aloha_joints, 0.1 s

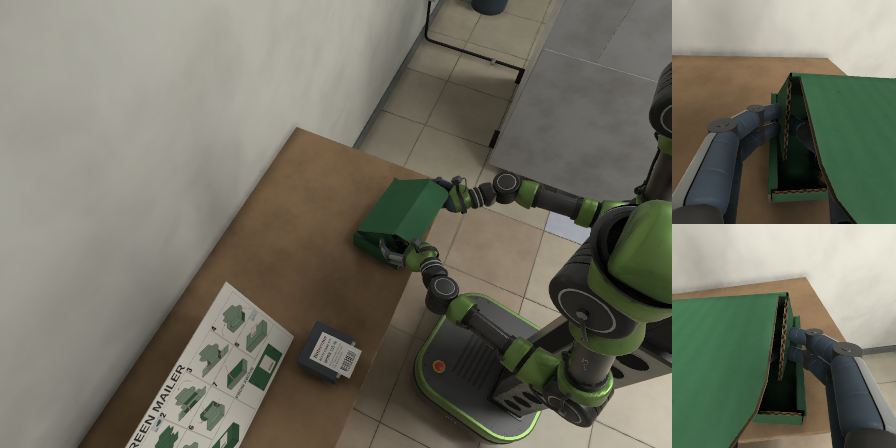R joints -6 -26 106 79 -42 15, 482 -102 911, 93 12 -34, 12 -99 -1, 0, tips 0 -7 142, 12 12 145, -12 9 145. L joints -11 -27 107 78 -34 18, 478 102 912, 94 -5 -34, -6 -100 0, 0, tips 0 7 142, 12 -10 145, -12 -9 145. Torso joints 693. Base. Camera 254 632 2043, 29 -38 -88, -81 -58 -1
[-0.186, -0.467, 1.866, 1.355, -0.592, 0.311, 0.00, 0.000, 0.007, 0.142, 0.012, -0.010, 0.145, -0.012, -0.009, 0.145, -0.112, -0.445, 1.847, 1.374, -0.725, 0.264, 0.00, 0.000, -0.007, 0.142, 0.012, 0.012, 0.145, -0.012, 0.009, 0.145, 0.693, 0.000, 0.000, 0.000]

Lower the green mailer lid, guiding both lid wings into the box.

[-0.187, -0.469, 1.864, 1.351, -0.578, 0.322, 0.00, 0.000, 0.001, 0.140, 0.012, -0.003, 0.142, -0.012, -0.004, 0.143, -0.127, -0.449, 1.849, 1.353, -0.688, 0.288, 0.00, 0.000, -0.001, 0.140, 0.012, 0.004, 0.142, -0.012, 0.005, 0.143, 0.693, 0.000, 0.000, 0.000]
